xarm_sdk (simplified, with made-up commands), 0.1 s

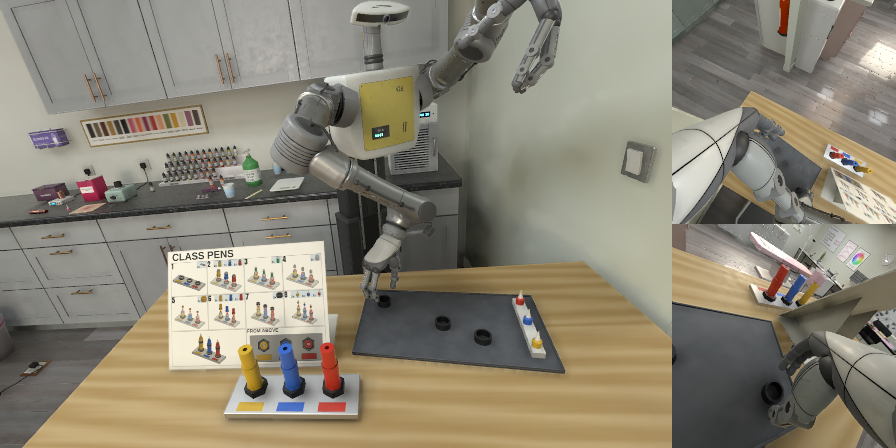R 470 -298 51, 0 0 -100, 13 -99 0, 55, tips 13 15 134, 25 86 135, 7 87 136, -11 44 71. L 693 -204 586, -43 -54 -73, -79 -17 59, 104, tips 9 10 133, 25 -112 135, 6 -113 135, -11 -113 131. Base. Camera 1109 -708 593, -83 38 -40, 46 88 -12
right.set_servo_cartesian([470.3, -298.5, 50.7, -180.0, -0.1, 7.8])
right.set_gripper_position(454)
right.move_thumb(12.8, 15.2, 133.9)
right.move_index(25.4, 86.4, 135.4)
right.move_middle(6.9, 87.1, 135.7)
right.move_ring(-10.7, 43.8, 71.2)
left.set_servo_cartesian([693.1, -203.5, 585.7, 141.2, -20.7, -62.1])
left.set_gripper_position(850)
left.move_thumb(8.8, 9.9, 133.1)
left.move_index(24.9, -112.5, 134.8)
left.move_middle(6.5, -112.5, 135.3)
left.move_ring(-11.4, -113.2, 131.3)
base.move(0.0, 0.0, 0.0)

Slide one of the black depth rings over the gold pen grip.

right.set_servo_cartesian([469.6, -298.3, 49.0, -180.0, -0.1, 7.7])
right.set_gripper_position(452)
right.move_thumb(12.2, 15.1, 133.8)
right.move_index(25.4, 86.5, 135.4)
right.move_ring(-10.6, 43.1, 70.4)
left.set_servo_cartesian([693.3, -203.9, 585.7, 141.2, -20.7, -62.1])
